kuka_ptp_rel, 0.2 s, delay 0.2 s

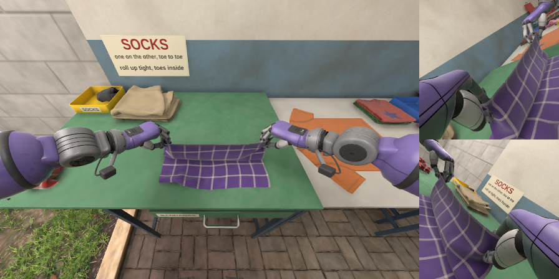R joints 91 79 -85 120 81 -13 -7, 484 -188 915, 30 30 -91, 64 64 42, 0, tips 14 45 123, 22 51 126, 4 51 125, -13 47 122. L joints 99 75 -94 124 48 -14 27, 480 151 915, 30 -30 -91, -64 64 -42, 0, tips 13 -50 120, 21 -55 125, 4 -55 124, -13 -50 121. Torso joints 408. Base. Head 0 48. Camera 173 0 1286, 67 0 -74, 0 -100 0

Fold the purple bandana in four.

R: PTP_REL {A1 0.86, A2 -2.73, A3 1.71, A4 -4.04, A5 5.16, A6 -2.39, A7 -4.41}
L: PTP_REL {A1 4.24, A2 -2.81, A3 -2.62, A4 -3.97, A5 7.99, A6 0.35, A7 -5.91}
